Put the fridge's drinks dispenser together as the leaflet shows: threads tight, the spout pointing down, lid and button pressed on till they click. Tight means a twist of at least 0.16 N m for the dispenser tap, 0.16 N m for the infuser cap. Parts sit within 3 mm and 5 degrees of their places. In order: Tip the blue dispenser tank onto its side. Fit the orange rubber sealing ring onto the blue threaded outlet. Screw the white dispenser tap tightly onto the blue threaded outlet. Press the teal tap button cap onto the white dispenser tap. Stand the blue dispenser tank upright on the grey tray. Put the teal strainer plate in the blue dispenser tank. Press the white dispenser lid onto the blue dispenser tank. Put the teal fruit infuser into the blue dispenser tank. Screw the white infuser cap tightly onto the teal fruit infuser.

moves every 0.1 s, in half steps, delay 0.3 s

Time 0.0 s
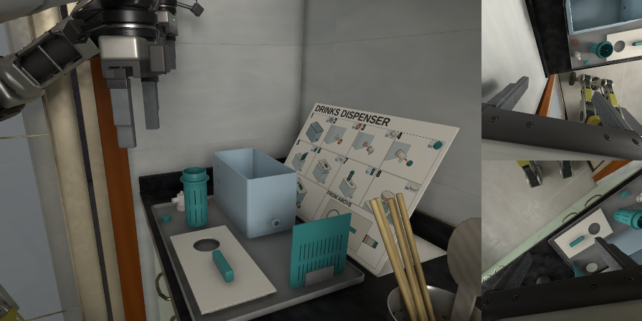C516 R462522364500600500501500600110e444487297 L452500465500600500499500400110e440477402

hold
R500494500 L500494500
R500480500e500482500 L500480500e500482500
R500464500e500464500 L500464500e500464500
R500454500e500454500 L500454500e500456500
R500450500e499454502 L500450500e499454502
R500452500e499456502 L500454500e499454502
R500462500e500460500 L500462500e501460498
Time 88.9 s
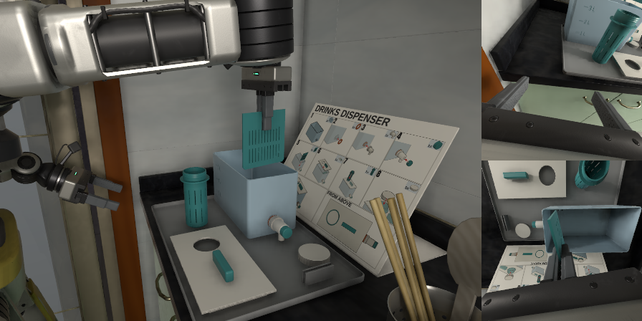C516 R511531423500600500443500582002e503486352 L420579443586545524527500404110e313538393

R505520498500504500500
R503526497498508499500
R501528498500520500500
R497528501500528500500
R500528500500524500500
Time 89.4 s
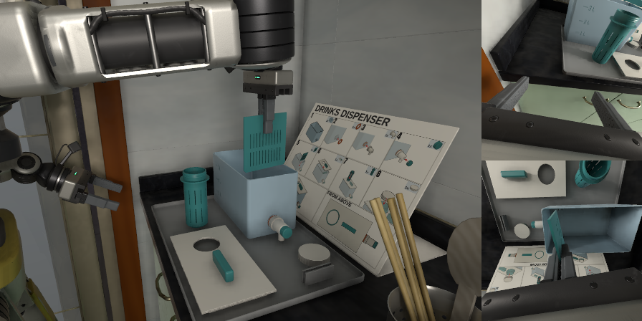C516 R512534423500600500445500584002e503488351 L420579443586545524527500404110e313538393

R500532500500516500500
R500540500
R500548500e501516498
R500560500e500520500
R500564500
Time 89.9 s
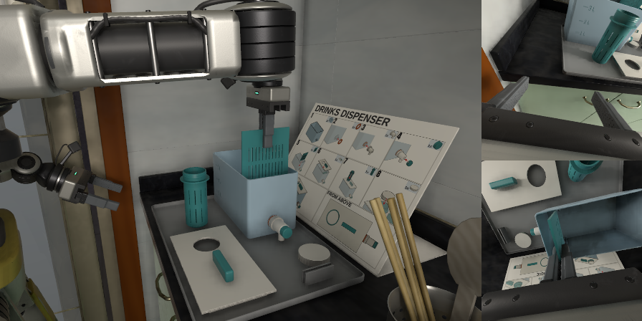C516 R512543423500600500462500592002e503492351 L420579443586545524527500404110e313538393

R500566500
R500564500
R500554500
R500540500
R500524500
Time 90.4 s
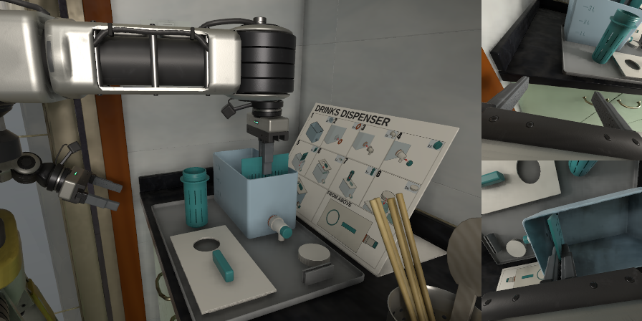C516 R512560422500600500462500592002e503499351 L420579443586545524527500404110e313538393

R500514500
R500506500
hold
hold
R500502500500500500520
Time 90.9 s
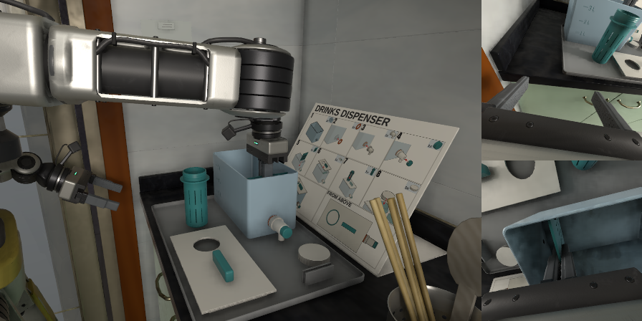C516 R512568423500600500462500592002e503502352 L420579443586545524527500404110e313538393

hold
hold
hold
R500492500
R500480500
R498460499500502500500
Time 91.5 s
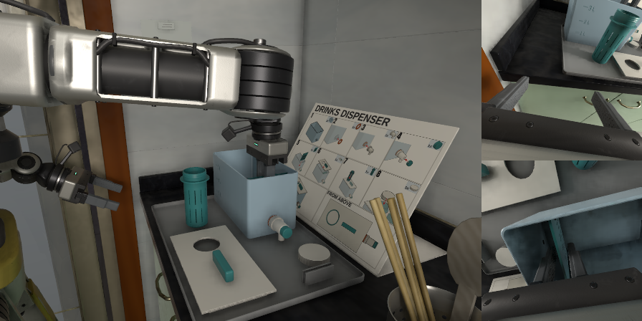C516 R512568423500600500462500592022e503503352 L420579443586545524527500404110e313538393

R495438496500506500500
R479432486500518500500
R455444471500536500500
R434466453500556500503
R422484440500574500500
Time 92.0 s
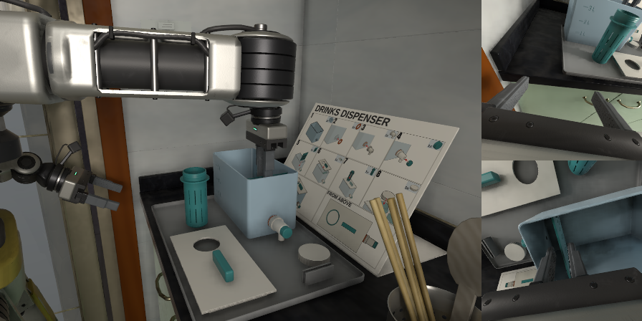C516 R510556421500600500468500595022e504497349 L420579443586545524527500404110e313538393

R423504432499582502504
R435524426499584502500e501504439
R456544422499584502503
R474562418499584502500
R485574418499582502504
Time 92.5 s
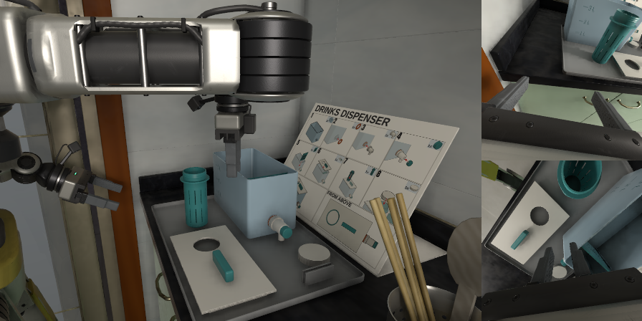C516 R491553405500600500534500594029e505495334 L420579443586545524527500404110e313538393

R491576420500578500500
R494562434500564500500
R497542456499542502500
R498524476500524500500
hold
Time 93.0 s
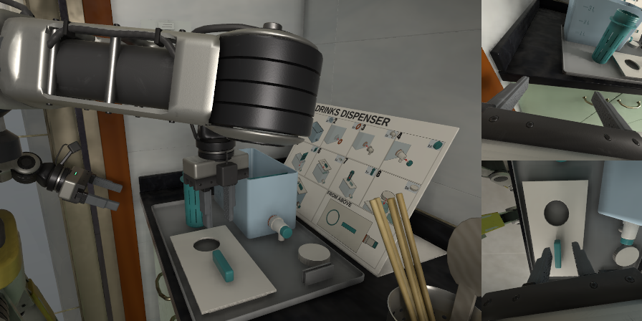C516 R487571384500600500588500547036e501503314 L420579443586545524527500404110e313538393

hold
hold
R503522499497498501500
R504544499
R503550499
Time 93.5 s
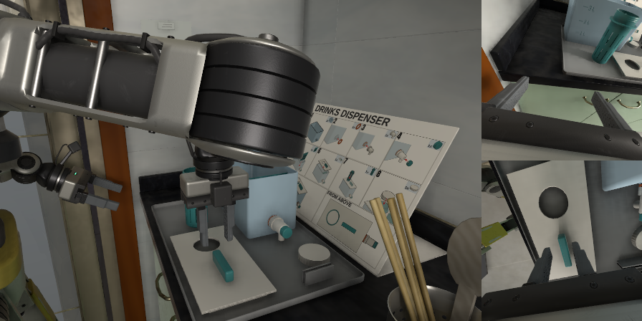C516 R487574381500600500593500538036e500504311 L420579443586545524527500404110e313538393

R501544498
R500528500
R502512501
hold
hold
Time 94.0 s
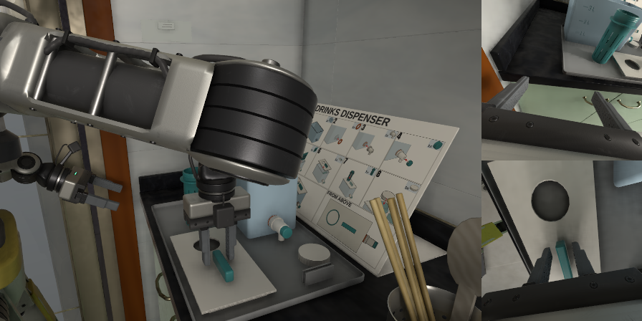C516 R487585380500600499592501538036e500509313 L420579443586545524527500404110e313538393

R498500499500500500464
hold
hold
hold
hold
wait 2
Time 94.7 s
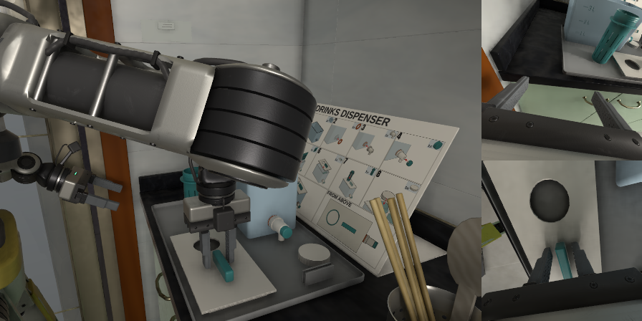C516 R487586380500600499592500539015e500509313 L420579443586545524527500404110e313538393

hold
R500476500
R500448500e503472492
R501418503
R501398503500504500500
R501388504500506500500
R501392509500506500500
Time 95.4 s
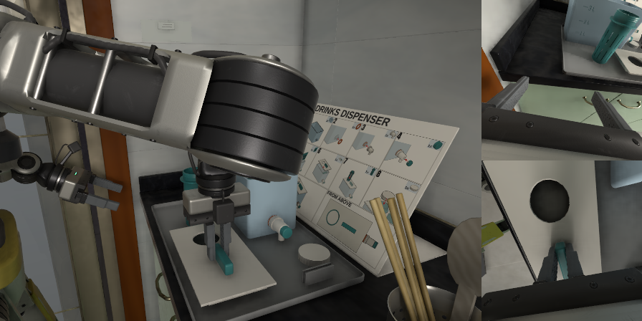C516 R487578380500600499592500539015e500504312 L420579443586545524527500404110e313538393

R505410527499506502500
R508430550497506501500
R512454574498506499500e520476575
R513474594500506500500e518482592
R515488605500506500500e512492602
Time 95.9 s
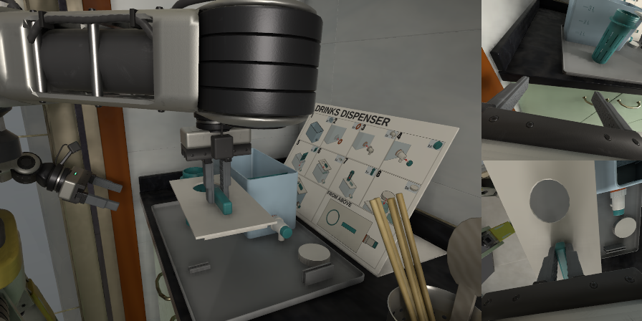C516 R488551385499600500594501534015e502495316 L420579443586545524527500404110e313538393

R517496612501506498500e504494608
R517500612503506499500
R514498603503506499500
R512500574
R509500546
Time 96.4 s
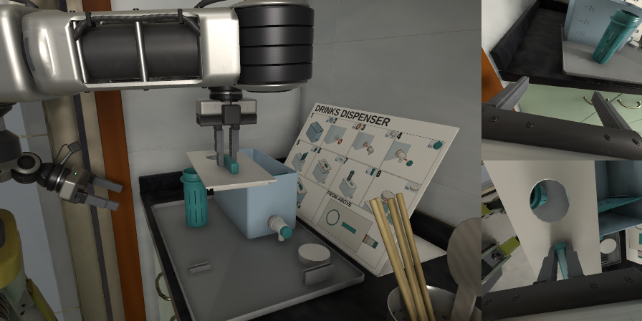C516 R492546412499600498596501528015e504492344 L420579443586545524527500404110e313538392

R505500521
R502500507500502500500
hold
R498500499500500500500
hold
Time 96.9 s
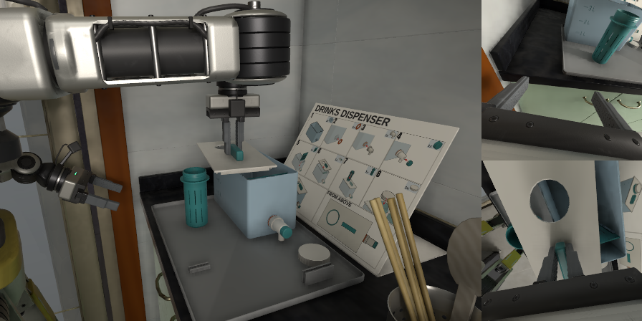C516 R494545426500600499597501526015e502492355 L420579443586545524527500404110e313538393

R502500501
R507500505500498500500
R513502511500494500500
R527504520500490500500
R537506528502488501500
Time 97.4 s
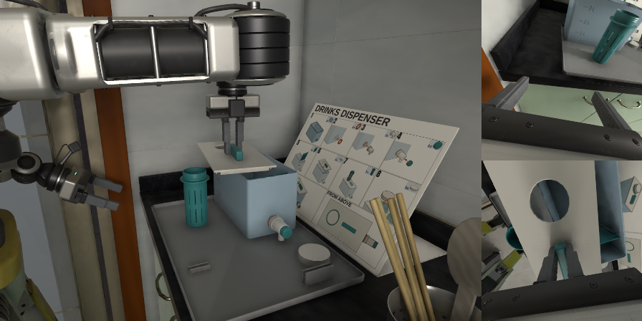C516 R494546427500600499597501526015e502492356 L420579443586545524527500404110e313538393

R540508531503488499500
R536508530503488499500
R528508523501492498500
R519510513501494498500
R508512507
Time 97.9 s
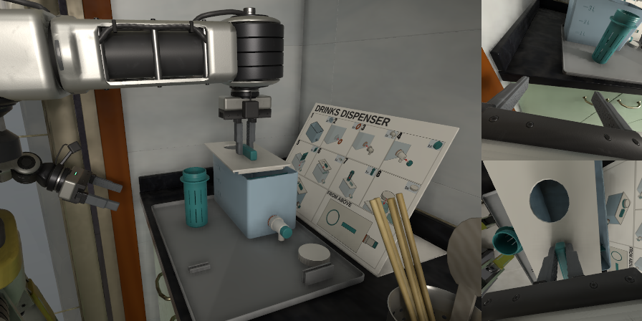C516 R503547433499600499594501535015e500493362 L420579443586545524527500404110e313538393

R503512503
R500514500
R500516500
R500518500
R498520499
